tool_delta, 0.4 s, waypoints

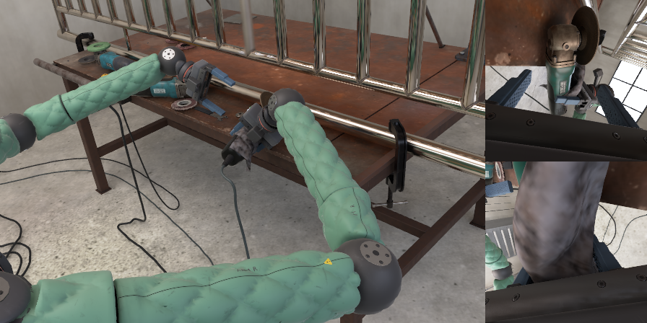R -63 633 1163, -55 66 50, 63 73 -27, 64. L -112 568 1318, 75 43 -51, 38 -90 -21, 100. Camera 678, -5 51 86, 99 11 0

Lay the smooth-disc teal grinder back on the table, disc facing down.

R502487506525511517491 L481513513474502495500
